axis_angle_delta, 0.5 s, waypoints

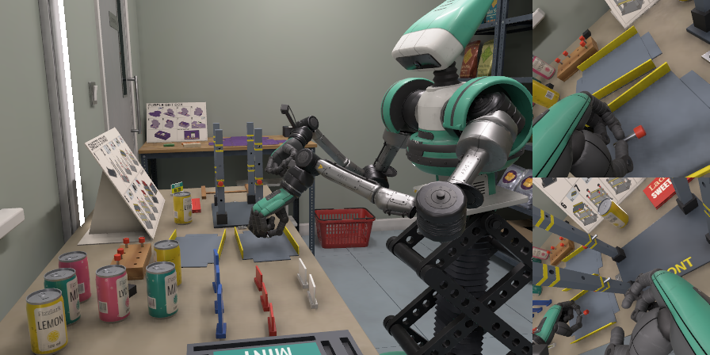R 481 -139 977, 9 95 -30, 78 -26 -57, 15, tips 18 26 107, 18 68 108, 6 43 74, -10 40 66, -21 39 60. L 566 103 840, 1 -1 -100, -100 -2 -1, 0, tips 18 -37 105, 19 -53 108, 7 -44 68, -10 -40 60, -21 -40 54. Base. Camera 718 1211 1229, -13 -97 -20, -99 14 -2

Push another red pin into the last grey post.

right position: 0.0 0.0 0.0; gripper: 1.5; thumb: 0.0 0.0 0.0; index: 0.0 0.0 0.0; middle: 0.0 0.0 0.0; ring: 0.0 0.0 -0.1; little: 0.0 0.0 0.0
left position: 0.0 0.0 2.4; gripper: 0.0; thumb: 0.0 -0.3 -0.1; index: 0.1 0.3 -0.2; middle: 0.0 -0.1 -0.4; ring: 0.0 -0.1 -0.1; little: 0.0 -0.1 -0.2
base: 0.0 0.0 0.0
